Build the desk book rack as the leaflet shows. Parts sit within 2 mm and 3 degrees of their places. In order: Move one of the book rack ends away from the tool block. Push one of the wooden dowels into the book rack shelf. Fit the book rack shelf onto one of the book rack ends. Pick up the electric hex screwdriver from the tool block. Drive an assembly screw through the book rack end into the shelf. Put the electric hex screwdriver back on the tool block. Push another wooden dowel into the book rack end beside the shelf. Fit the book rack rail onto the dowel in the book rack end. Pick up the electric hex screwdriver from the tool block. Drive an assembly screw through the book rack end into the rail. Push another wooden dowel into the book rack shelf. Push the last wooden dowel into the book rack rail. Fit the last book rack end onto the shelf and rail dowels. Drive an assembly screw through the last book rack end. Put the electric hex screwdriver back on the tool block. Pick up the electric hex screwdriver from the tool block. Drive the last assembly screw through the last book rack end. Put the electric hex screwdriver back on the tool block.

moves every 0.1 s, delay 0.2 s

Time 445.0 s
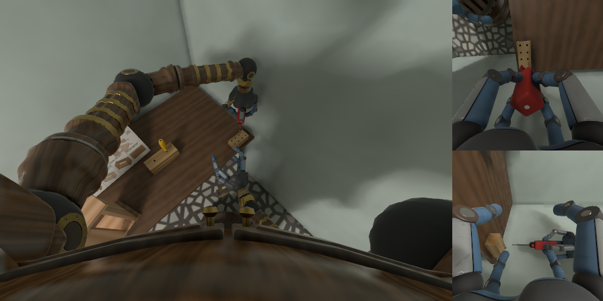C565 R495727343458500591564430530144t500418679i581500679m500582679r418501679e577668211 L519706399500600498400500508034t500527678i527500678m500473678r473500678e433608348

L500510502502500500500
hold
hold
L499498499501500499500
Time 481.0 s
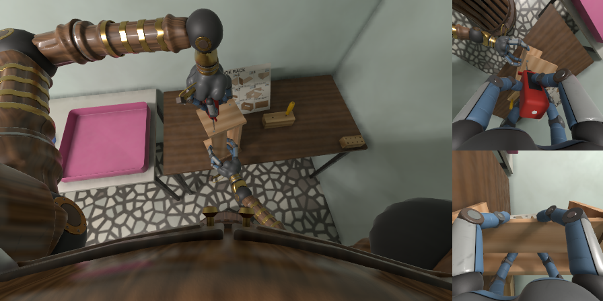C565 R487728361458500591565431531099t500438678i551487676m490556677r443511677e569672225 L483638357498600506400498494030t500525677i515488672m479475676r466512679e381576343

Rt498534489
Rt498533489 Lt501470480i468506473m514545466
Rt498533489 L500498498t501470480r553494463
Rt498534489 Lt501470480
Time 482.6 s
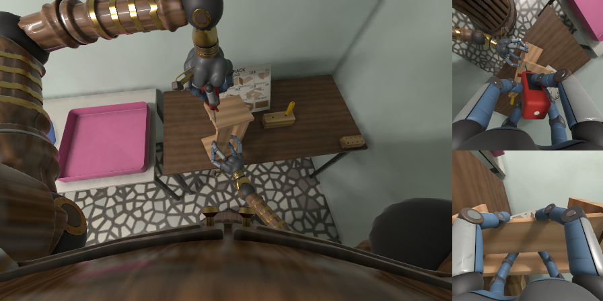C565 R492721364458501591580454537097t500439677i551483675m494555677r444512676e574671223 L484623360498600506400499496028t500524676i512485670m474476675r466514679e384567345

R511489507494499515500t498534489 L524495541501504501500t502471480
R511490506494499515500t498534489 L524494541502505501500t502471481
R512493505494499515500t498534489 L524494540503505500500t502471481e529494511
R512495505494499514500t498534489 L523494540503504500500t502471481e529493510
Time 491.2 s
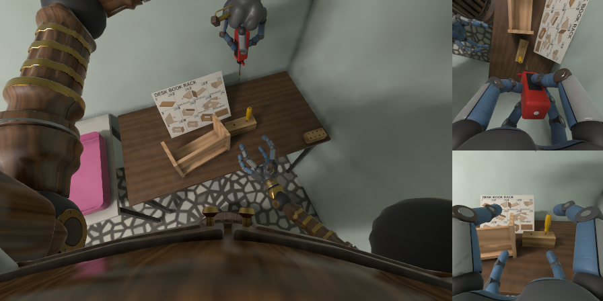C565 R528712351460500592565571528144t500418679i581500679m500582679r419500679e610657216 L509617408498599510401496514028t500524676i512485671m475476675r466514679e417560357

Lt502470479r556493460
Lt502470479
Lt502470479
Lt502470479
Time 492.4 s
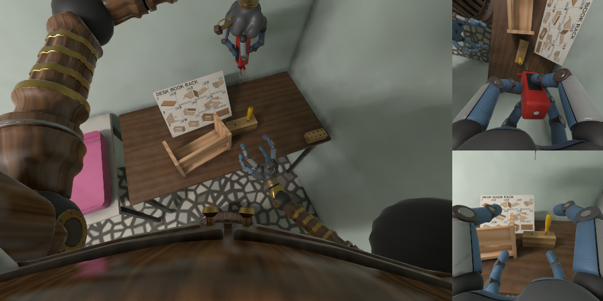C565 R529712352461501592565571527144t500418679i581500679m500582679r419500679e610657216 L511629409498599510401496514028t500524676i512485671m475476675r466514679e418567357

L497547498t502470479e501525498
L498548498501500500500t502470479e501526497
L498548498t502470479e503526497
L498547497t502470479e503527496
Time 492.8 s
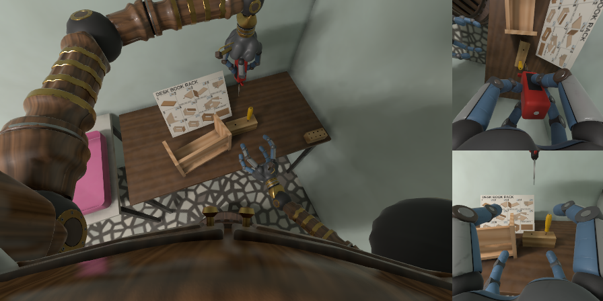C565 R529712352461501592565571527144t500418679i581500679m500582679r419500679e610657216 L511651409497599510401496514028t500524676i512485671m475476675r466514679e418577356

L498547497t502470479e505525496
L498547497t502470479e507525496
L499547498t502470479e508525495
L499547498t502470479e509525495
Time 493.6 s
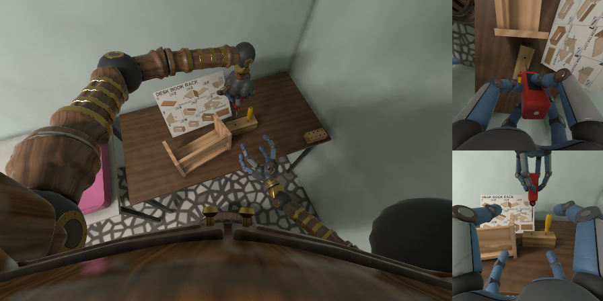C565 R529712352461501592565571527144t500418679i581500679m500582679r419500679e610657216 L510695408497599510401495514028t500524676i512485671m475476675r466514679e424599351

L499522498t503470479
L498516498t503470479i476511483
L498508499t503470479r556493459
L499502499t503470479
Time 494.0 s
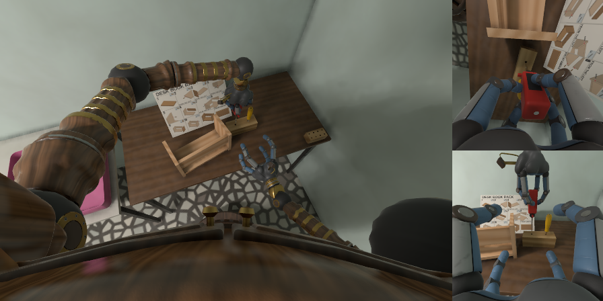C565 R529712352461501592565571527144t500418679i581500679m500582679r419500679e610657216 L510707408497599510401495514028t500524676i512485671m475476675r466514679e426605349

Lt503470479
Lt503470479
Lt503470479
Lt503470479
Lt503470479
Lt503470479
Lt503470479
Lt503470479
Lt503470479
L500498499t503470479
Lt503470479
L500498499t503470479
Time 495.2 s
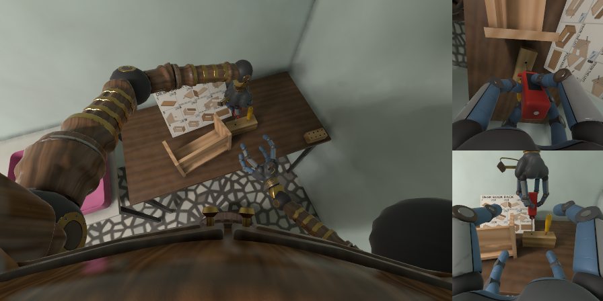C565 R529712352461501592565571527144t500418679i581500679m500582679r419500679e610657216 L510708408497599511401495514028t500524676i512485671m475476675r466514679e427606349

Lt503470479
Lt503470479m518543469
L499499499t503470479i477512483
L499503500t503470479
L499508501500500501500t503470479
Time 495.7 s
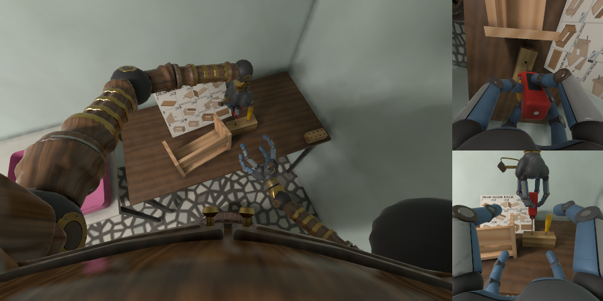C565 R529712352461501592565571527144t500418679i581500679m500582679r419500679e610657216 L510708408497599511401495514028t500524676i512485671m475476675r466514679e427606349

L499511500t503469479
L499512499t503469479
L498512498t503469479
L498512498t503469479
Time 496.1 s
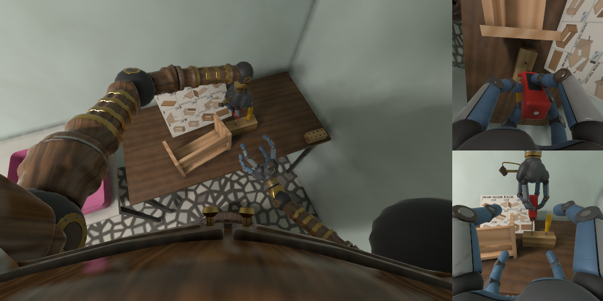C565 R529712352461501592565571527144t500418679i581500679m500582679r419500679e610657216 L510712409496599510401494514028t500524676i512485671m475476675r466514679e430608348

L499510499t503469479e507503499
L499507499t503469479
L499502499t503469479
Lt503469479
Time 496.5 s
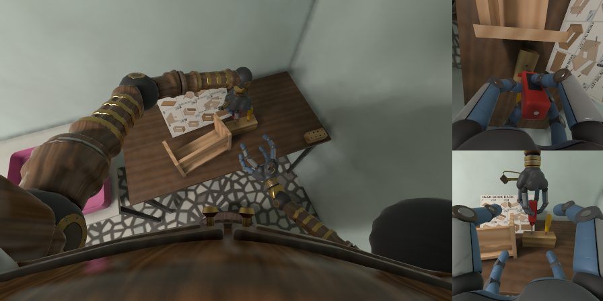C565 R529712352461501592565571527144t500418679i581500679m500582679r419500679e610657216 L510718409496599510401494514028t500524676i512485671m475476675r466514679e432610347

Lt503469479
Lt503469479
L499500498t503469479
L500504499t503469479
L500508499t503469479
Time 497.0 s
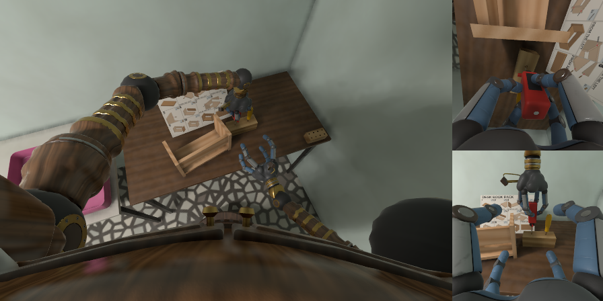C565 R529712352461501592565571527144t500418679i581500679m500582679r419500679e610657216 L510719408496599510401494514028t500524676i512485671m475476675r466514679e432611347

L499511499t503469479
L498511498t503469479
L499509499t503469479
L499507499t502481489i485505491m511529484r538496480
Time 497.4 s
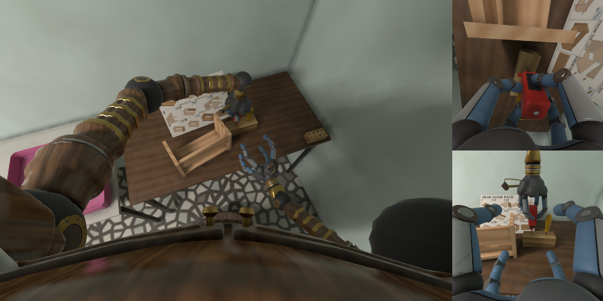C565 R529712352461501592565571527144t500418679i581500679m500582679r419500679e610657216 L510724408496599510401494514028t500524676i512485671m475476675r466514679e434613346

L499503498t500497498i497501499m502505498r507499498
Lt500501500i501500500m500499500r499500500
Lt500501500i501500500
Lt500501499i502500499m501499499r500500499
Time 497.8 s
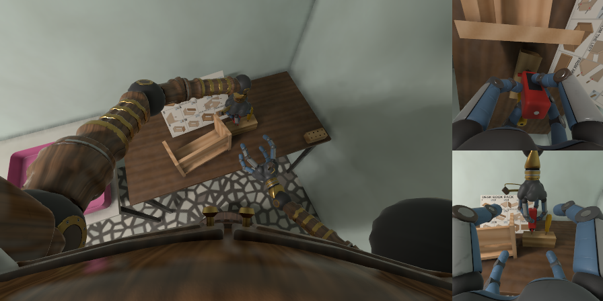C565 R529712352461501592565571527144t500418679i581500679m500582679r419500679e610657216 L510727408496599510401494514032t500526677i513485672m474474676r463514680e435615345

Lt500502499i502500499m501499499r500500499
L499499499t500508500i514504503m508490501r496496499
Lt500515502i521509506m516484503r493495499
Lt500511502i520510506m513488502r495489499
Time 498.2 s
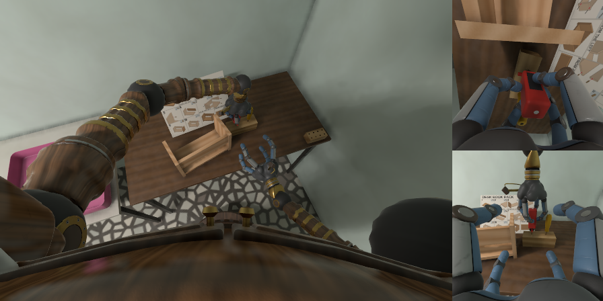C565 R529712352461501592565571527144t500418679i581500679m500582679r419500679e610657216 L510727409496599511401494514045t500532677i522488673m480468676r460512679e435615345

Li513508504m514495502r499491500
L499499499500500499500i507505502m510499501r502493500
L499498500499498498500t500500501i504503501m508500501r503496500
L499498500499495498500r503497500
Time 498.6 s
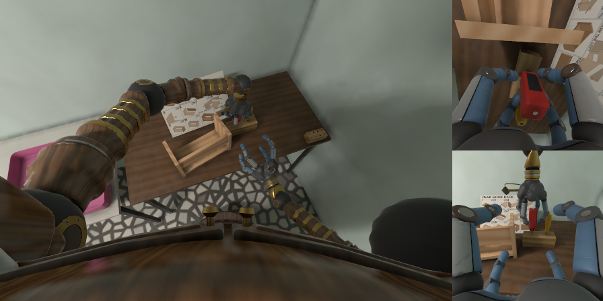C565 R529712352461501592565571527144t500418679i581500679m500582679r419500679e610657216 L510727409496599510401495514062t500541678i538498678m496459679r457502679e435615345

L498498501498493497500i502501501r502497500
L498497501498492495500r502498500
L498497502498491494500
L498497503498489494500r500501500e497501500
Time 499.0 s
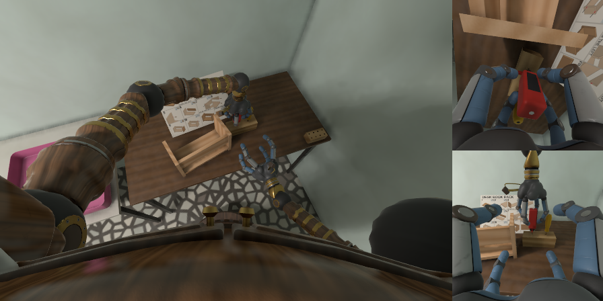C565 R529712352461501592565571527144t500418679i581500679m500582679r419500679e610657216 L510726409500600507400500504062t500541679i541499679m499459679r460499679e433616345

L498497502497489494500
L498497502498490495500r499501500
L498498501498492496500
L498498501498494496500
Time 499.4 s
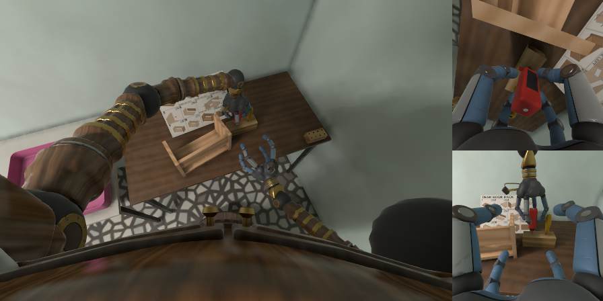C565 R529712352461501592565571527144t500418679i581500679m500582679r419500679e610657216 L510725411508600504401508488062t500541679i541499679m499459679r460500679e431617344

L498499500499496497500
L499495500500498499500
L499487499
L499478499
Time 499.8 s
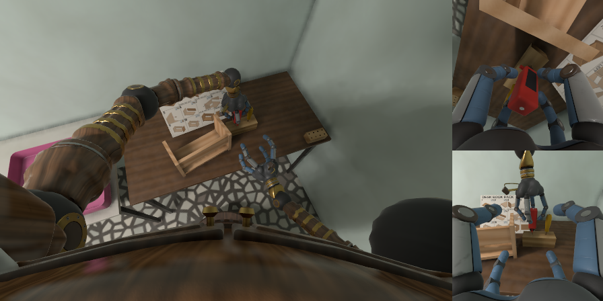C565 R529712352461501592565571527144t500418679i581500679m500582679r419500679e610657216 L510724411511599503403512481062t500541679i541499679m499459679r459500679e429618343

L499470499
L499466499e490484507
L498464497e488483507
L497464492502500499500e481486504
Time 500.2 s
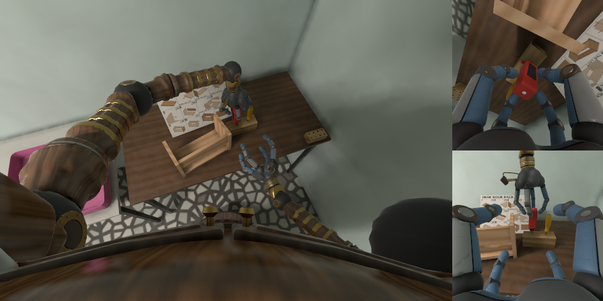C565 R529712352461501592565571527144t500418679i581500679m500582679r419500679e610657216 L510712411511599504403512481062t500541679i541499679m499459679r459500679e424613346

L493464483505499499500
L489464473508499499500
L487465468510499499500
L487466466510499498500e461493491
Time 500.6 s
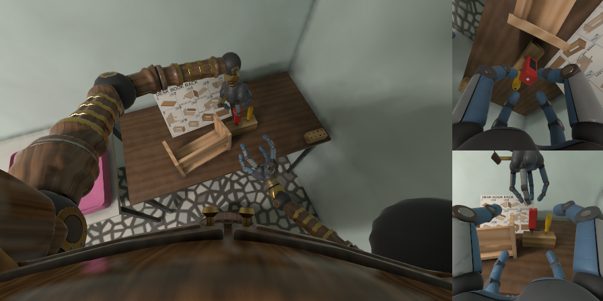C565 R529712352460501592565571527144t500418679i581500679m500582679r419500679e610657216 L507697405512599512403514481062t500541679i541499679m499459679r459500679e409608345

L487467466510499498500e465492491
L489471470509499499500
L492479478507500500500
L495487486504500500500
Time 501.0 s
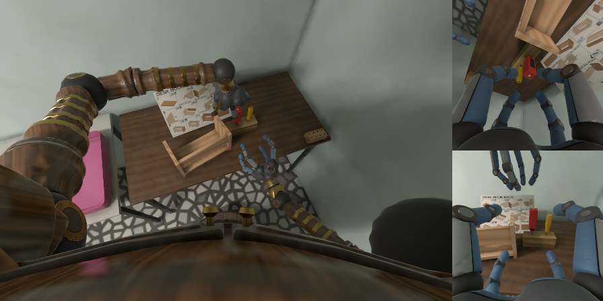C565 R530712352460500592565571528144t500418679i581500679m500582679r419500679e611657217 L502682392514595528404520482062t500541679i541499679m499459679r459500679e394605341

L498494494
hold
hold
hold
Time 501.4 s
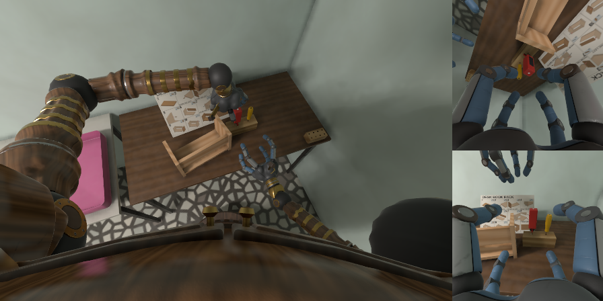C565 R529712352461501592565571527144t500418679i581500679m500582679r419500679e610657216 L501678388514594532404521483062t500541679i541499679m500459679r459500679e391604340

L499499498
hold
hold
hold
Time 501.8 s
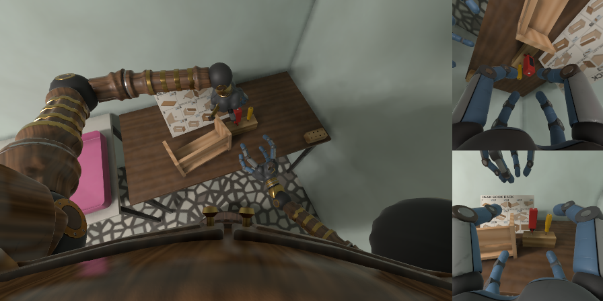C565 R529712352461501592565571527144t500418679i581500679m500582679r419500679e610657216 L501678388514594531404520483062t500541679i541499679m500459679r459500679e391604340

hold
hold
L500500499
hold
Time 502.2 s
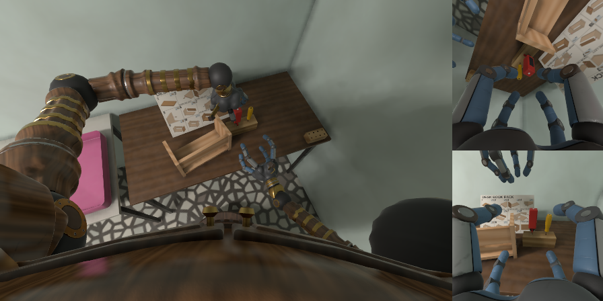C565 R529712352461501592565571527144t500418679i581500679m500582679r419500679e610657216 L501679388514594531404520483062t500541679i541499679m500459679r459500679e391604340

hold
L500499499
hold
hold
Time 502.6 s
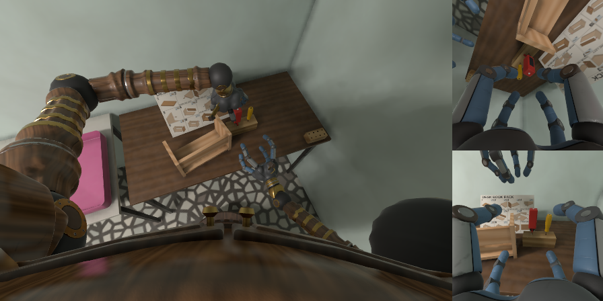C565 R529712352461501592565571527144t500418679i581500679m500582679r419500679e610657216 L501679388514594531404520483062t500541679i541499679m500459679r459500679e391604340

done
